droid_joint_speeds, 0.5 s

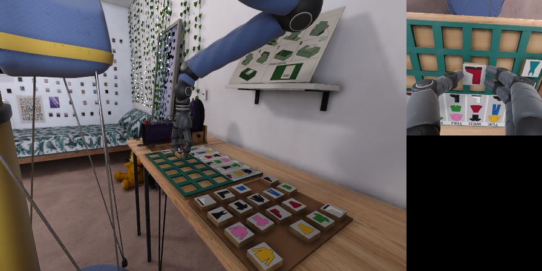R joints 77 26 -117 123 -68 -28 105, 464 -70 817, 0 0 -100, 19 98 0, 44, tips 0 -34 176, 15 33 178, -15 33 178. Torso joints 852. Camera -17 -719 1083, 66 71 -23, 74 -68 4

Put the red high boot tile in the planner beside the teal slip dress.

[-0.05, -0.49, 0.05, -0.13, -0.12, 0.04, 0.41, 0.81, 0.000, 0.000, 0.000, 0.000, 0.000, 0.000, 0.000, 0.000, 0.000, -0.001]
